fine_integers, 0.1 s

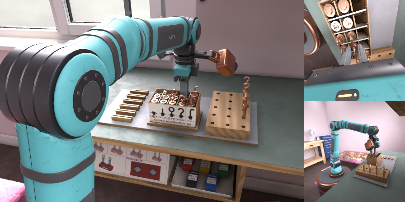R 732 -147 128, 0 0 -100, 100 -9 0, 22. Base. Camera -90 -241 613, 82 21 -53, 21 -98 -6
73163,-14746,12769,23224,21155,71,2154,0,0,0

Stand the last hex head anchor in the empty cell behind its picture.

73190,-14713,13938,23216,21148,74,2154,-13,15,0
